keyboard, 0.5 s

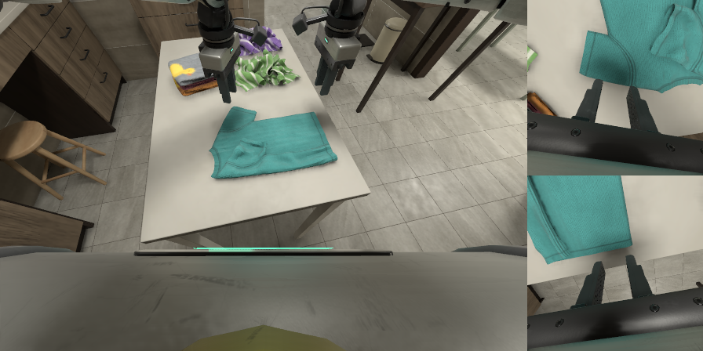R 156 300 430, 0 100 0, -21 0 98, 30. L -91 312 417, 0 100 0, -26 0 -97, 35. Base. Head 0 62. Camera 1267, 0 88 47, 100 0 0

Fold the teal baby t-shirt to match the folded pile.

R> a6 f45 w15 L> d14 f39 w34 e3 x3
